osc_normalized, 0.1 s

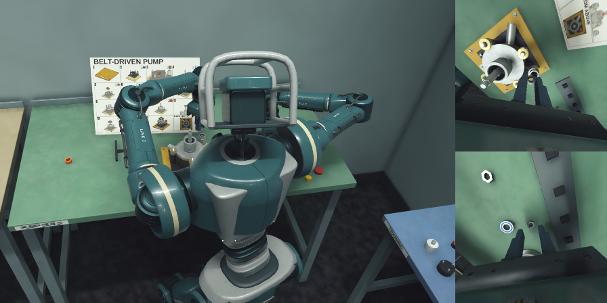R 336 -362 48, 0 0 -100, 89 -47 0, 29. L 433 -123 141, 1 1 -100, 43 -90 0, 16. Base. Camera -550 465 1082, 59 -44 -68, -54 -84 7

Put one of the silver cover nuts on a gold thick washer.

[0.000, 0.000, 0.000, 0.000, 0.000, 0.000, 0.47, -0.101, 0.003, -0.038, 0.000, 0.000, 0.000, 0.86, 0.000, 0.000, 0.000]
